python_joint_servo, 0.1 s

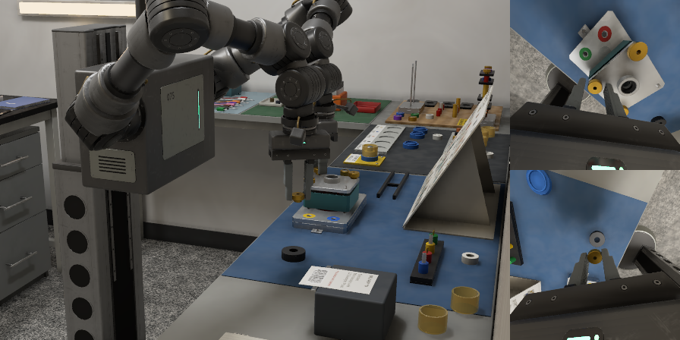R joints 133 26 -125 110 -64 31 50, 493 -223 139, -1 0 -100, -87 -49 1, 25. L joints 125 14 -112 117 -63 24 48, 439 100 102, 0 0 -100, 58 -82 0, 35. Torso joints 576. Base. Camera 908 -1486 566, -36 89 -28, 93 37 0
right.servo_j([2.323, 0.460, -2.187, 1.924, -1.119, 0.547, 0.870])
right.gripper.move(0.025)
left.servo_j([2.178, 0.249, -1.949, 2.048, -1.105, 0.427, 0.831])
left.gripper.move(0.035)
torso.move(0.576)
base.move(0.000, 0.000, 0.000)

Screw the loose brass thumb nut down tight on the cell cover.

right.servo_j([2.322, 0.460, -2.187, 1.925, -1.118, 0.545, 0.871])
right.gripper.move(0.020)
left.servo_j([2.150, 0.259, -1.910, 2.048, -1.147, 0.414, 1.361])
torso.move(0.577)
